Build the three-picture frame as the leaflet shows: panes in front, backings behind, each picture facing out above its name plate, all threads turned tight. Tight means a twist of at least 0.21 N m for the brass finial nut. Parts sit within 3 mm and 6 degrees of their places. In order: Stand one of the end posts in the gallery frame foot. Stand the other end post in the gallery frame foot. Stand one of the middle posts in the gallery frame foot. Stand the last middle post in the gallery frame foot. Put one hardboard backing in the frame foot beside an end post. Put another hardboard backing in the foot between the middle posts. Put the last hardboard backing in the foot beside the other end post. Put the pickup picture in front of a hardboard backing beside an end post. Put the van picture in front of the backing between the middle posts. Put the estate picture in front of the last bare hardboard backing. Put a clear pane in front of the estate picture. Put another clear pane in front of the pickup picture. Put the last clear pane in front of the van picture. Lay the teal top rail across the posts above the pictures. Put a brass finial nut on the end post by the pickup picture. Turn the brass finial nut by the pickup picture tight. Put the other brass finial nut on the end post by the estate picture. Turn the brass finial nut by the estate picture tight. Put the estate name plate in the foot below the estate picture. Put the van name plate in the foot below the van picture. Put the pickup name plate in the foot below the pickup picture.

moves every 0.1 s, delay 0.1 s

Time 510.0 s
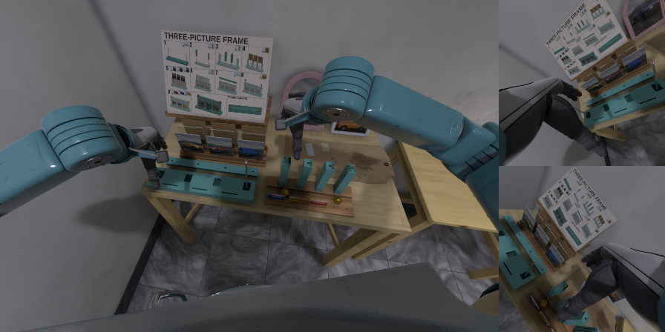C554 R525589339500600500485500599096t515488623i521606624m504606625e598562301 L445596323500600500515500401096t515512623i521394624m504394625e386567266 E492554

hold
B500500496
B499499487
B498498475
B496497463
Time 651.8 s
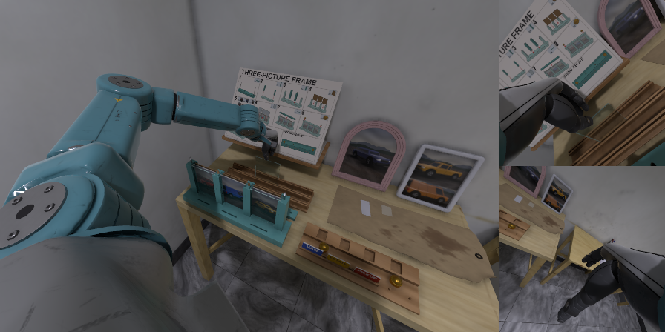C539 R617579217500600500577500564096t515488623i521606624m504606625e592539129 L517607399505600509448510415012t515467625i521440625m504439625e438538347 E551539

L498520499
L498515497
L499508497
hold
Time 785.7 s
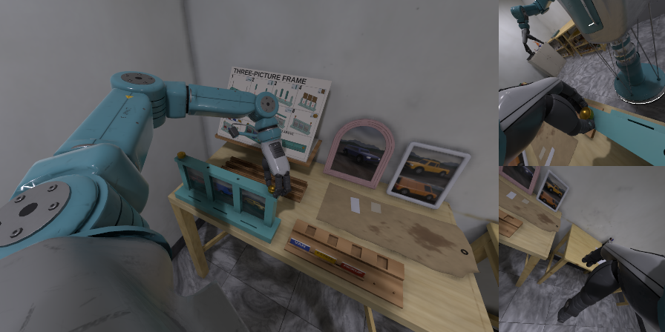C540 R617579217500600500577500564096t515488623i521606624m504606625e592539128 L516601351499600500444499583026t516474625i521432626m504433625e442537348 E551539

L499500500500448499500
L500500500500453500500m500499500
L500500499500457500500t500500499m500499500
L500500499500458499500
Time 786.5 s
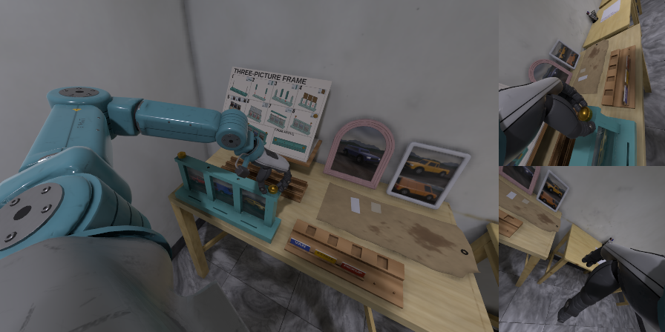C539 R617579217500600500577500564096t515488623i521606624m504606625e592539129 L516602350499600500407499464032t515477624i521429626m504430625e422541339 E551539

L501499501501451499500
L501500500501446500500e547490520
L501500501500443500500
L501499501500442500500e564487516
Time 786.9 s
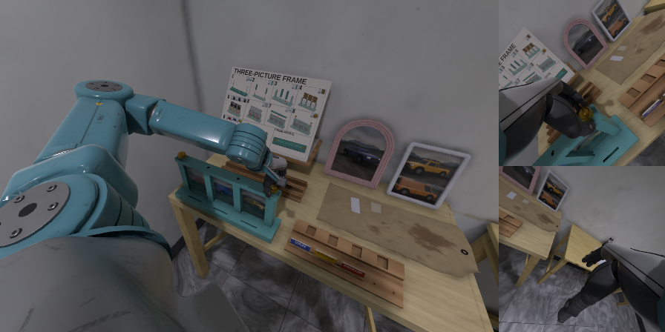C539 R617579217500600500577500564096t515488623i521606624m504606625e592539129 L516602350500600499451500413032t515477624i521429626m504430625e434539345 E551539

L500500500500442501500
L500500500500444502500e557496506
L500500500500450502500
L500500500500458501500e535493499
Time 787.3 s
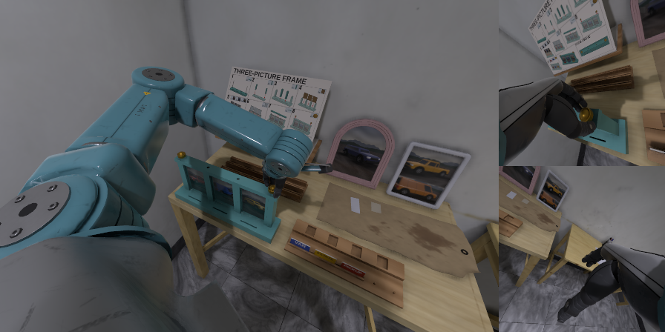C539 R617579217500600500577500564096t515488623i521606624m504606625e592539129 L516601351501600500531499405033t515477624i521429626m504430625e457535350 E551539

L500500499500475501500
hold
hold
L499500500500500500500
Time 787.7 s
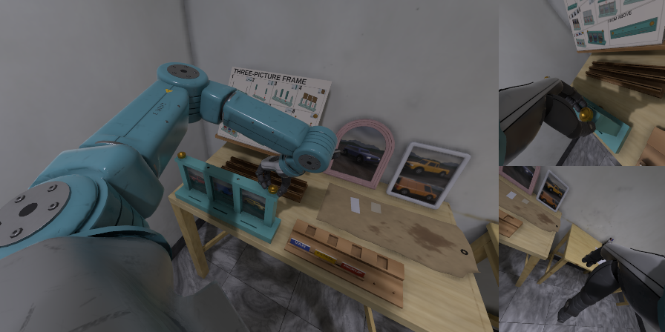C539 R617579217500600500577500564096t515488623i521606624m504606625e592539129 L517601351500600500565500424033t515477624i521429626m504430625e467534350 E551539

hold
L500500500
Lt500496501i500506500m500505500
hold
L500500500500502500500t500496500i500506500m500505500
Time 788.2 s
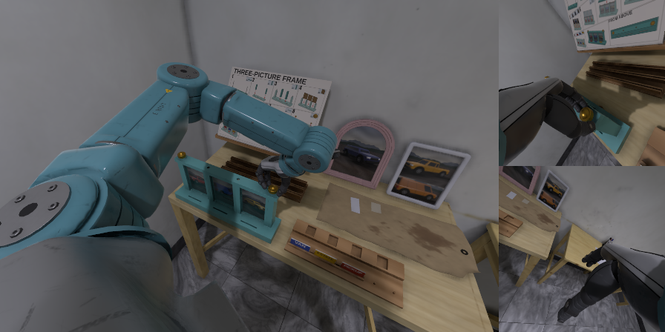C539 R617579217500600500577500564096t515488623i521606624m504606625e592539129 L516601351500600500565500424029t516476624i521432626m504432625e467534350 E551539

L500500500500503500500t500494500i500504500m500504500
L500500500500510500500t500497499i500503499m500500499
L500500500500522500500t500494498i500505498m500500499
L500500500500535500500t500495499e473495501
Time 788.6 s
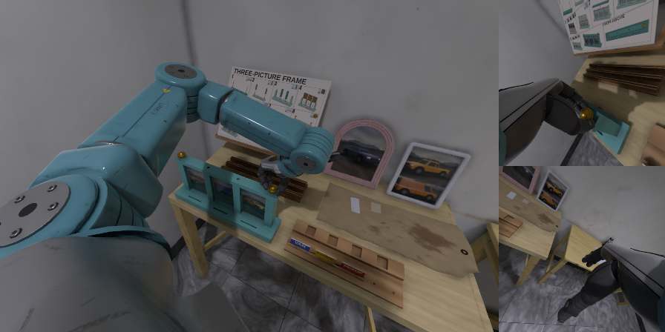C539 R617579217500600500577500564096t515488623i521606624m504606625e592539129 L516601351500600500556500417022t516473625i521435626m504435625e465534350 E551539

L500500500500547500500t499495499
L499500500500553500500t499494499m500501500
L499500500499555500500t500492498i499505499e442506491
L499500500499556500500t500491498i499506499
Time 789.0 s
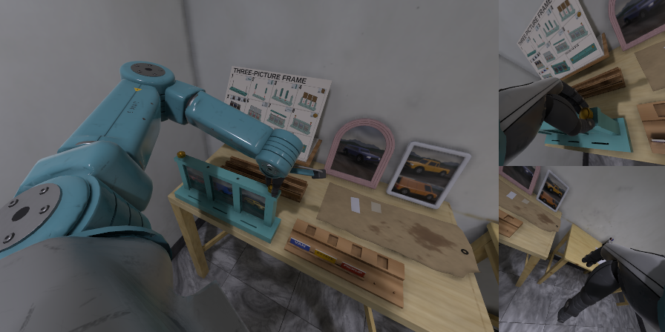C539 R617578217500600500577500564096t515488623i521606624m504606625e591539129 L516601350500600500492500400022t516472624i521435625m504435624e451533349 E551539

L499500500500556499500m500502500
L499500500500554499500i500507498
L499500501500550499500i500508498
L499500501499546499500m500502499
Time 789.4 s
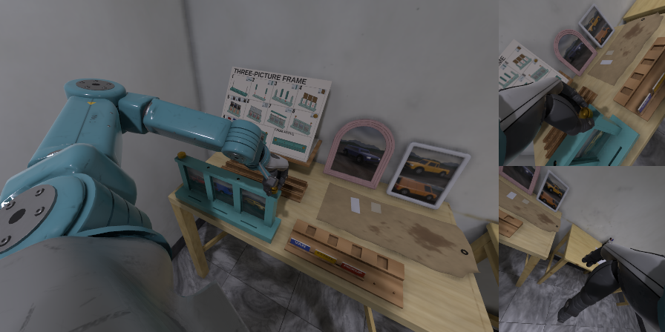C539 R617579217500600500577500564096t515488623i521606624m504606625e592539129 L516601350499600500424499435021t516471624i521435626m504435625e428538343 E551539

L500500501499543499500
L500500501499540500500
L500500501500540500500
L500500501500541500500
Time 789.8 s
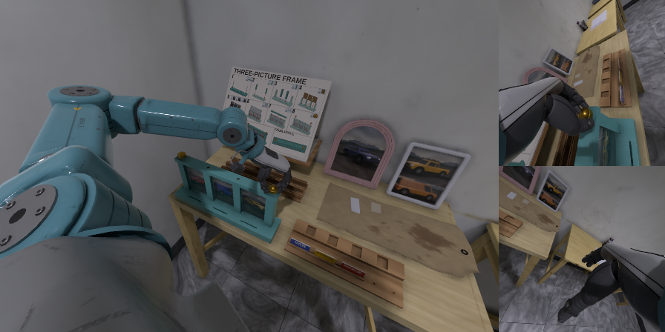C539 R617579217500600500577500564096t515488623i521606624m504606625e592539129 L516601350499600500400499491021t516471624i521435626m504435625e422540340 E551539

L500500501499542500500
L500500501499546500500
L500500501499552500500e538492516
L501500501499556500500
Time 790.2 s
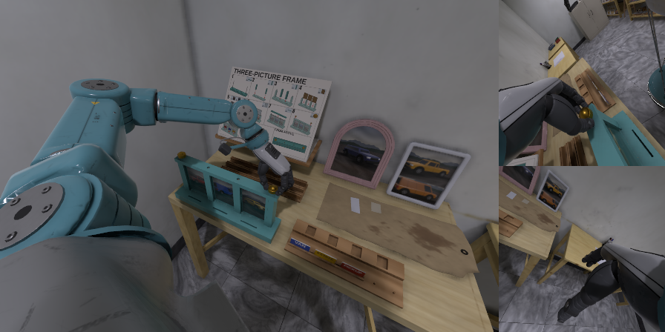C539 R617579217500600500577500564096t515488623i521606624m504606625e592539129 L516601351500600501415499552021t516471624i521435626m504435625e430539343 E551539

L501499501500556500500
L501499500500552500500e548495510
L501500500500546501500
L501499500500531501500
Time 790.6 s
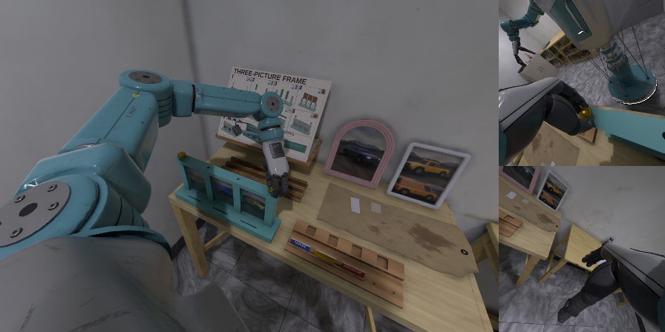C540 R617579217500600500577500564096t515488623i521606624m504606625e592539129 L516602351501600500475500597021t516471624i521435626m504435625e448537349 E551539

L501499500499514501500t498492498
hold
hold
hold
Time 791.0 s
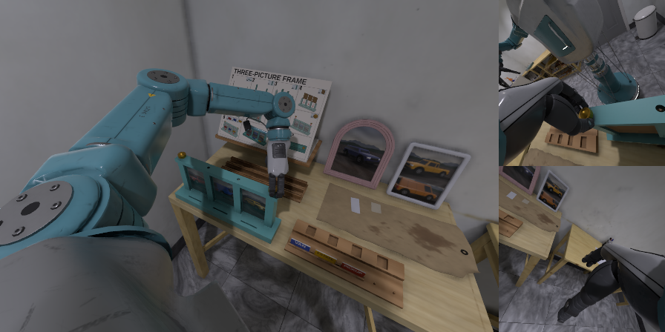C540 R617579217500600500577500564096t515488623i521606624m504606625e592539129 L516602351500600499495501600021t516471624i521435626m504436624e456537350 E551539

Lt499494499i500505499
L501500500501497500500t500498500i500501500m500501500
L501500500501487500500t500501500i500499500m500499500
L500500500500475500500t500501500i500499500m500498500
L500500500500461500500t500502500i500498500m500497500
